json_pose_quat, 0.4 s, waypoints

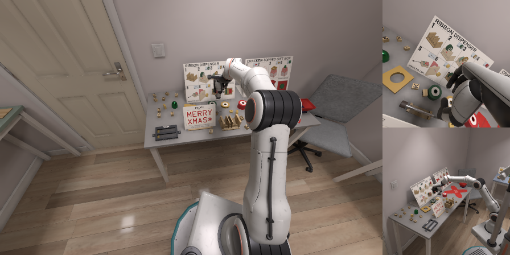R 801 265 152, -1 1 -100, 93 38 -1, 18, tips 24 39 155, 24 95 157, 9 62 106, -14 57 93, -30 55 85. Base. Camera 15 182 721, 60 21 -77, 33 -95 0
{"arm": {"position": [0.801, 0.265, 0.152], "rotation": [0.006, -0.558, -0.830, 0.000], "gripper": 0.018, "thumb": [0.024, 0.039, 0.155], "index": [0.024, 0.095, 0.157], "middle": [0.009, 0.062, 0.106], "ring": [-0.014, 0.057, 0.093], "little": [-0.030, 0.055, 0.085]}, "base": [0.000, 0.000, 0.000]}

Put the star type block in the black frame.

{"arm": {"position": [0.813, 0.297, 0.086], "rotation": [-0.016, -0.534, -0.845, 0.011], "thumb": [0.024, 0.039, 0.156], "little": [-0.030, 0.055, 0.084]}}
